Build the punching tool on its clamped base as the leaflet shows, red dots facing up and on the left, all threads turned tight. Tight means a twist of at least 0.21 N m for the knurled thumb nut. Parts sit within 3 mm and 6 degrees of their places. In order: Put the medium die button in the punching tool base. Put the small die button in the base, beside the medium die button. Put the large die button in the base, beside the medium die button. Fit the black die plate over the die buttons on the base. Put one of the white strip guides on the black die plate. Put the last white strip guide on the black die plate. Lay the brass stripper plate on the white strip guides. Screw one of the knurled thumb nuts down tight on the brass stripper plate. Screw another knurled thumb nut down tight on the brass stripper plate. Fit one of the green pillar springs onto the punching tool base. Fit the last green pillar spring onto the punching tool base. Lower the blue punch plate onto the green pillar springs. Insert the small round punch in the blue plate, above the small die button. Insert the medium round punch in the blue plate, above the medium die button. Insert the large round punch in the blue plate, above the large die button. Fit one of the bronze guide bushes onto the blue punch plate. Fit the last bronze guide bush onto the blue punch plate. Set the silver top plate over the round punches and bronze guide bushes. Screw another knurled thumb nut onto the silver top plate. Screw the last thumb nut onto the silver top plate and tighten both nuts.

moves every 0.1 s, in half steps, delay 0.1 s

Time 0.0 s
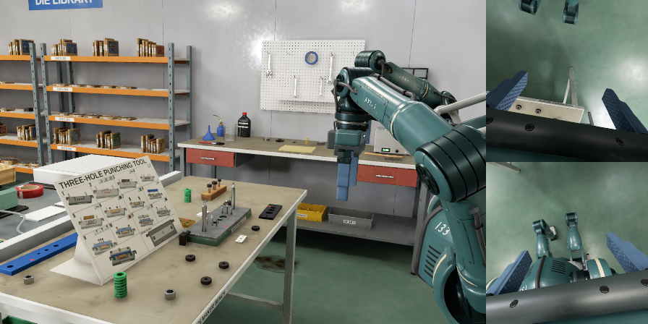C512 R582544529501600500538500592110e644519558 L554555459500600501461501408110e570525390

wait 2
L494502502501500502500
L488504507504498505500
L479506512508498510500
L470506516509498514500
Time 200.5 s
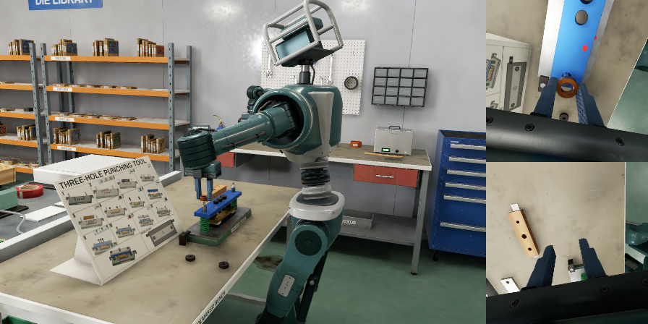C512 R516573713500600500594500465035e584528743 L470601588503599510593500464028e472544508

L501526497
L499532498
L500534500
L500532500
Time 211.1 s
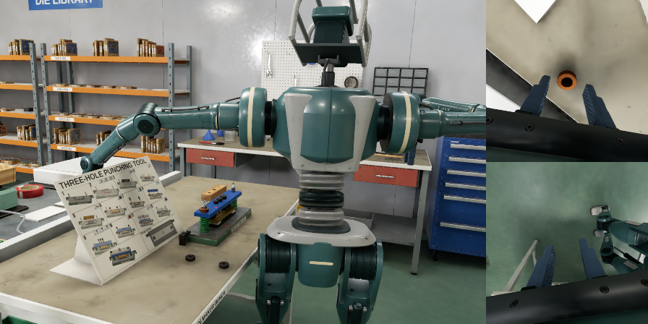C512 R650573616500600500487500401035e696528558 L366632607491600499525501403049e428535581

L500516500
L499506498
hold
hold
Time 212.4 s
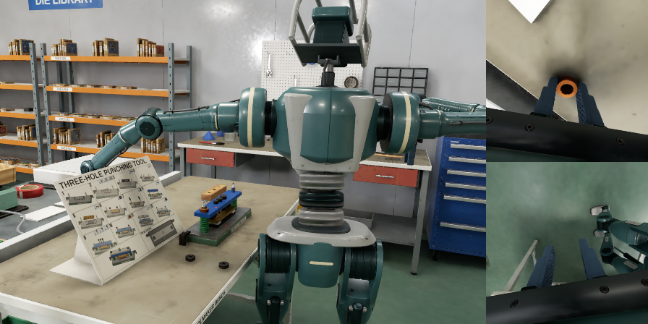C512 R650573617500600500487500401035e696528558 L366635607491600499525501403028e429538584

L525452533500492500500
Re500502500 L542444555500488500500e494468457
L558444574500484500500
L571450584498482501500
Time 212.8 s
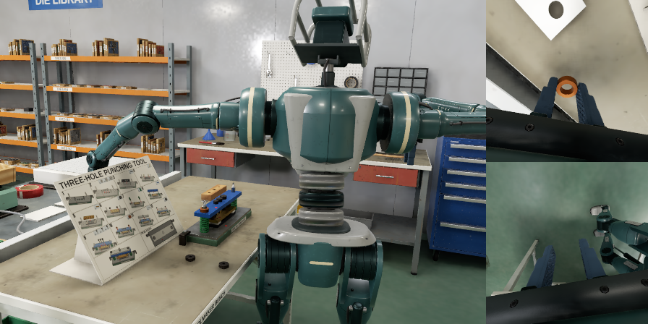C512 R650573616500600500487500401035e696528558 L372626613491600499531501405028e427531575

L579458590500480500500
L586464585500478500500
L593468580500476500500
L599470576500476500500
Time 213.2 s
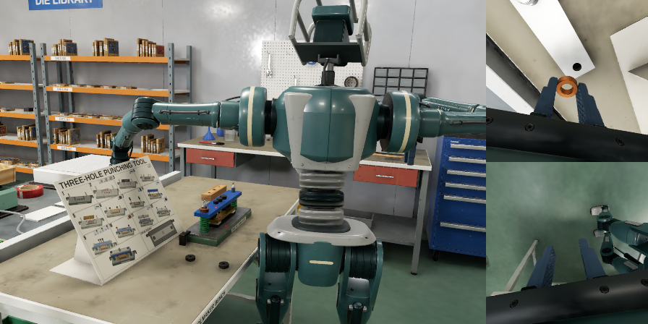C512 R650573616500600500487500401035e696528558 L388617631492600497544501410028e427529574

L604470570500476500500
L607470562500474500500
L611470556500474500500
L611470545500474500500
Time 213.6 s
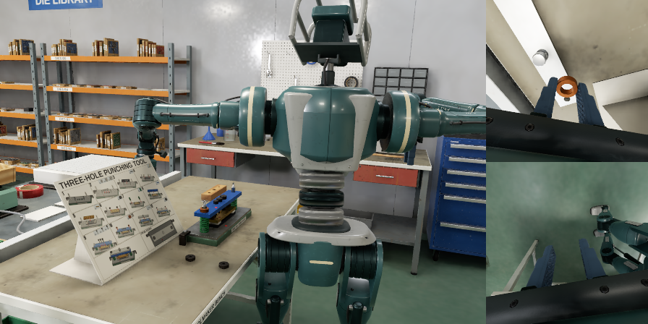C512 R650573616500600500487500401035e696528558 L406611644492600496557501418028e427530579

L616470539499474498500
L620470529499474498500
L624470521500476500500
L621470514500476500500
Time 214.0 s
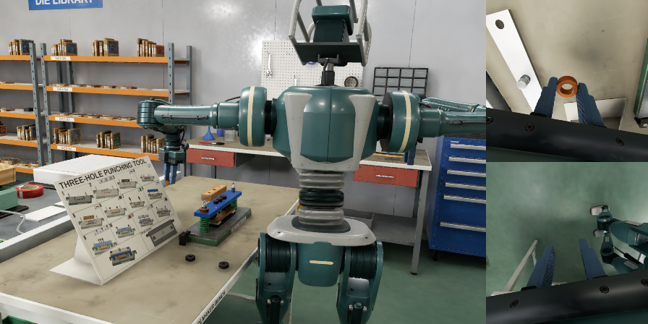C512 R650573616500600500487500401035e696528558 L434604654494600494573500432028e429531585

L622470507499476498500
L623472498501476497500
L625474491502476499500
L625478485500476500500
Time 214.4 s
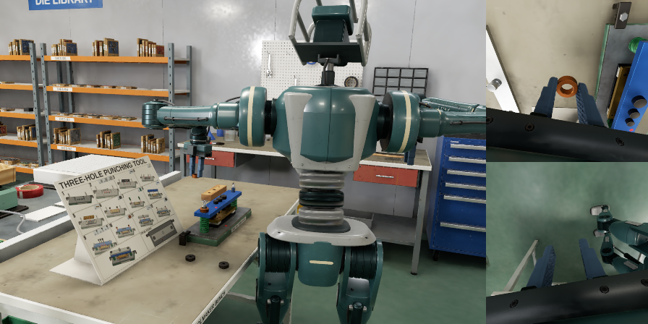C512 R650573617500600500487500401035e696528558 L460597656495600493583500445028e430533592

L624486478499476498500
L612498474499480498500
L591514476499484498500
L564524482499488498500e517506532
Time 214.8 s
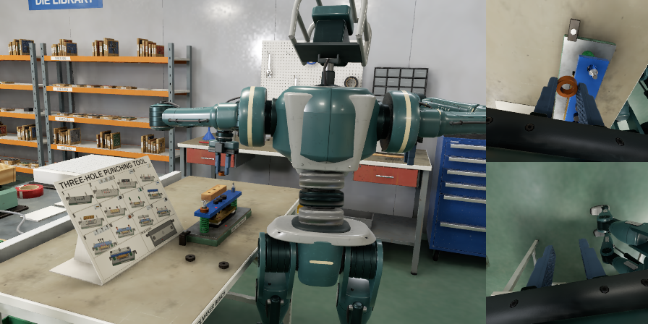C512 R650573617500600500487500401035e696528558 L485595652497600492591500459028e435535602

L534532489e512508519
L511526496e505508507
hold
hold
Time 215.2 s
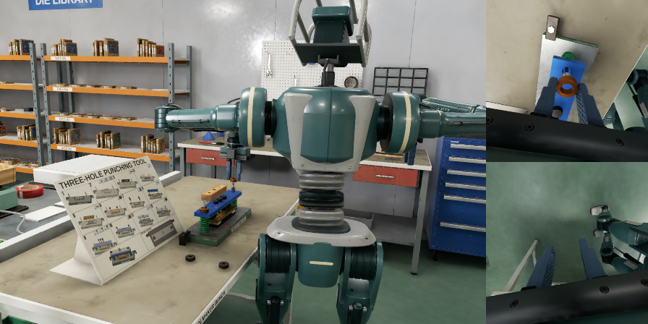C512 R650573617500600500487500401035e696529558 L494600649498600492593499464028e437537607

hold
hold
L500500500503500501500
L500502500
L499514498
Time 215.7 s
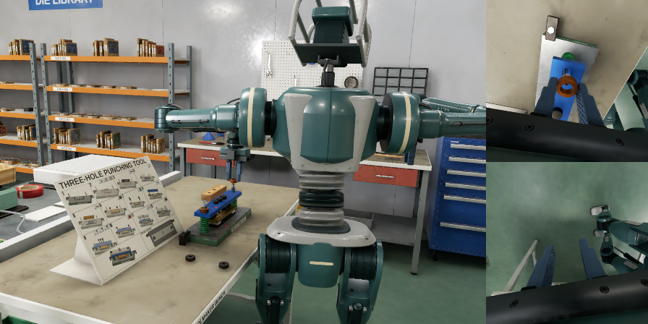C512 R650573617500600500487500401035e696529558 L494600649498600492593500464028e437537607

L499526498
L500532500
L500534500
L500532500
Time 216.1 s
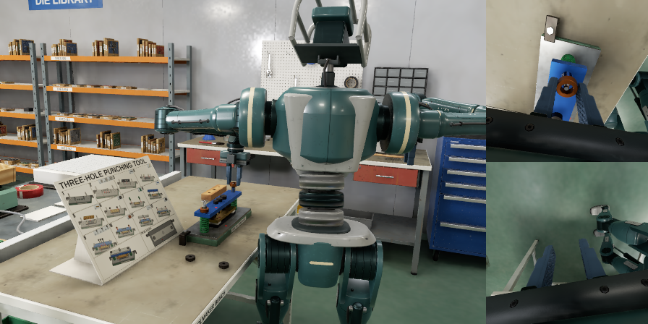C512 R650573617500600500487500401035e696529558 L494605649497600493593500464028e437538607

L500526500
L500516500
hold
hold
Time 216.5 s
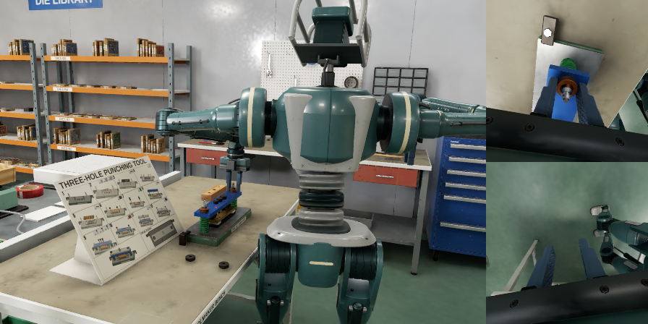C512 R650573616500600500487500401035e696529558 L494610649497600493593500464028e438540608

L500502500500500500540
L500502500500500500540
L500502500500500500540
L500500500500500500538
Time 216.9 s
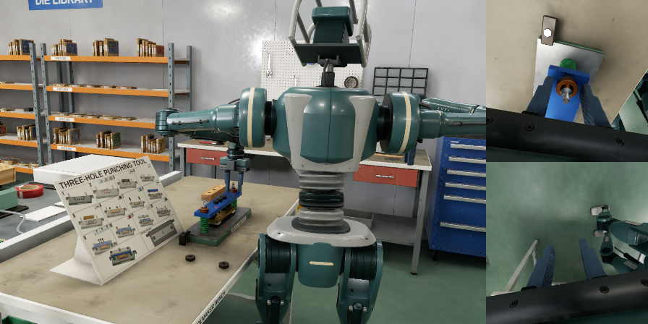C512 R650573617500600500487500401035e696529558 L494611649497600493593500464044e438540608

hold
hold
hold
hold
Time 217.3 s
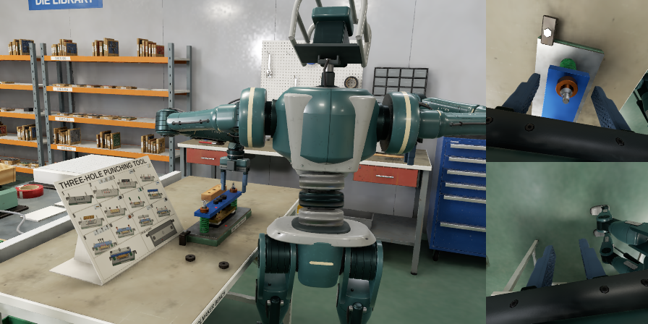C512 R650573616500600500487500401035e696529558 L494611649497600493593500464078e438540608

L498486501
L494462500
L475444503502498499500
L448444505
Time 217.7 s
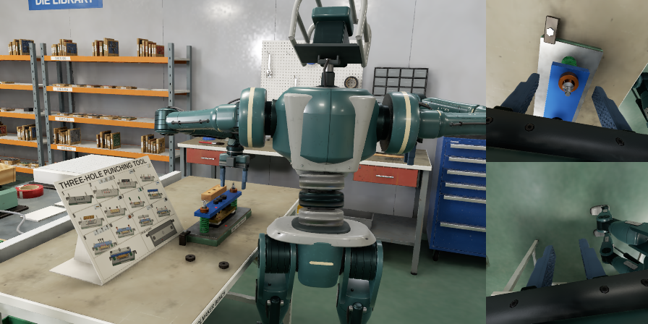C512 R650573617500600500487500401035e696529558 L493606649498600493593500464078e437539607

L415456507
L388478509502500499500
L371498510
L364512509504498499500
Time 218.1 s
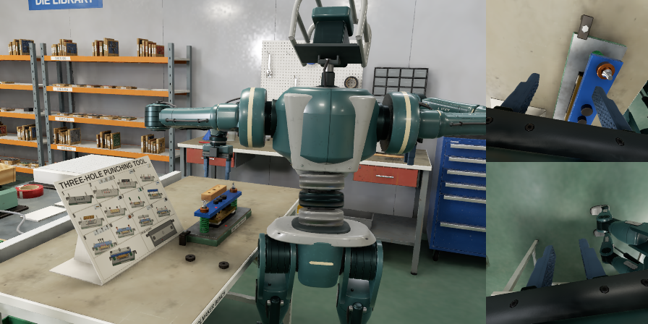C512 R650573617500600500487500401035e696529558 L474598651498600495594500465078e432534595

L362520510
L365526511504498500500
L367530510
L367532510502498499500
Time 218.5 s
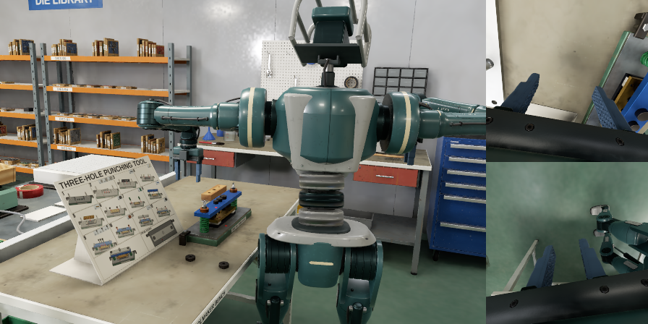C512 R650573616500600500487500401035e696529558 L446603653499600497594500466078e428531584

L367534510504498499500
L369534511
L371540510504500500500
L382548511
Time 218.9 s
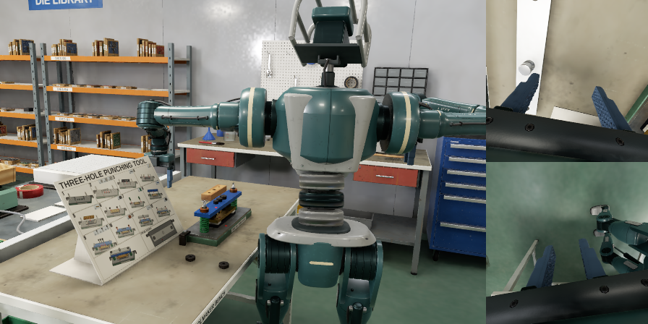C512 R650573616500600500487500401035e696529558 L417609655500600500594499467078e428532583

L405554508503500501500
L441556508e515522546
L474544504
L493520503
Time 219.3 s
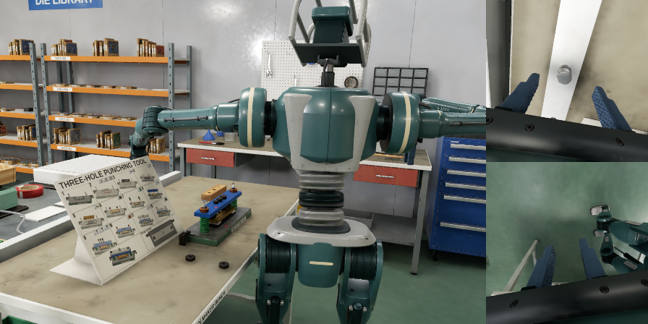C512 R650573617500600500487500401035e696529558 L400620656500600501594500467078e431537592

hold
hold
L501500502
hold
hold
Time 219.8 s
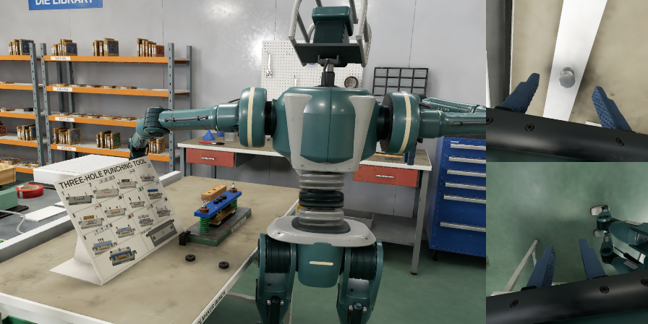C512 R650573616500600500487500401035e696529558 L399622656500600501594501467078e431538594

hold
L500520500
L500540500
L500552500
L500552500
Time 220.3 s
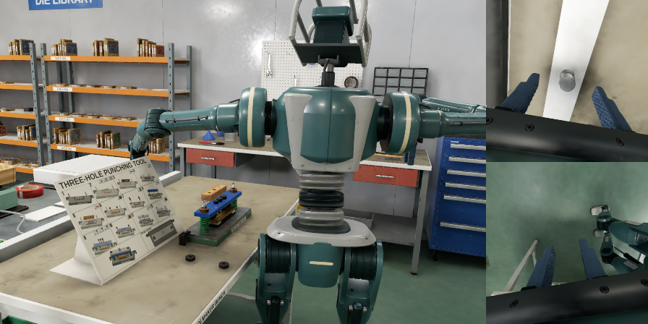C512 R650573616500600500487500401035e696529558 L399626656500600501594500467078e432540596

L502544499
L500532500
L500516500
L500506500
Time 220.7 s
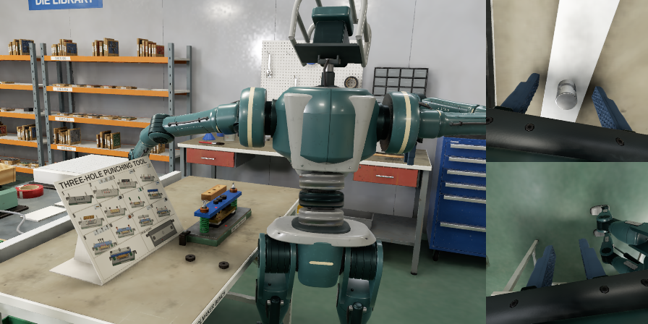C512 R650573617500600500487500401035e696529558 L399635656500600501594500467078e435544600

hold
hold
L500500500502500499460
L500500500500500500460
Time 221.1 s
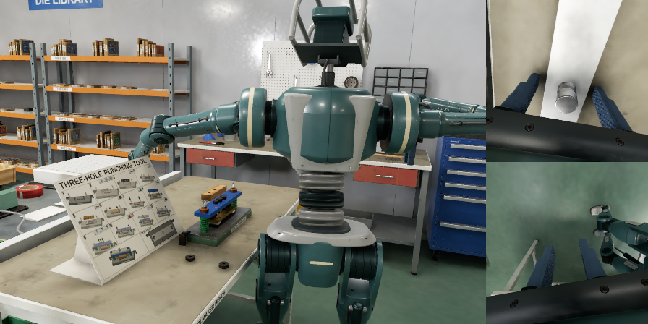C512 R650573616500600500487500401035e696529558 L399636656500600501594501467078e435545600

L500500500500500500460
L500500500500500500460
L500500500500500500460
L500500500500500500490
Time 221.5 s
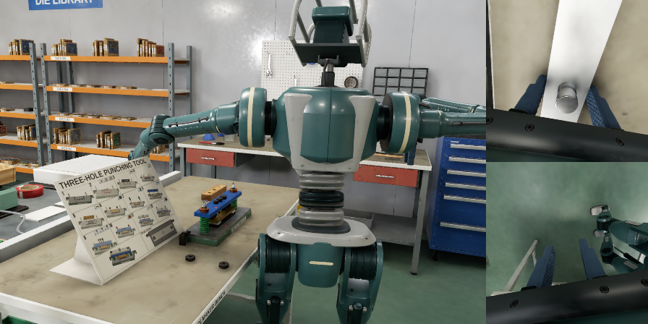C512 R650573616500600500487500401035e696529558 L399636656500600502594501467058e435545600

L500498500500500500490
L500486500500500500490
L500470500
L500438500
L500410500
L501390502
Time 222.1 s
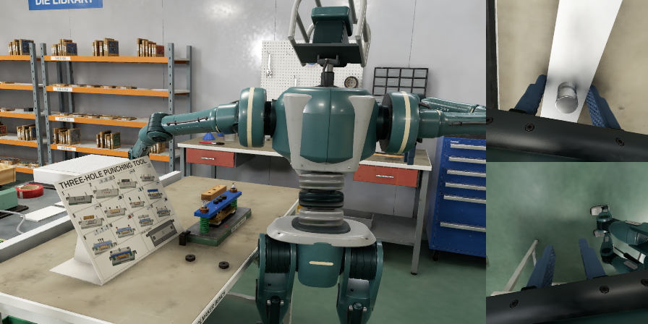C512 R650573617500600500487500401035e696529558 L399630656500600501594500467058e433542597

L501384502
L501384502
L501384502
L501384502
